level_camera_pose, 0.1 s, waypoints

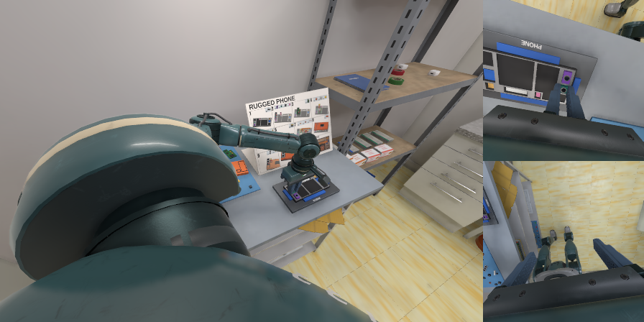R 322 193 -36, 0 100 0, 53 0 -85, 110. L 194 527 408, 0 100 1, -90 0 -43, 13. Base. Head 58 43. Camera 563, 0 68 73, 100 0 0
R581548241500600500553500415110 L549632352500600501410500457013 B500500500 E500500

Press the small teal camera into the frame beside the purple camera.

L549632352500600500410499456000 E498500
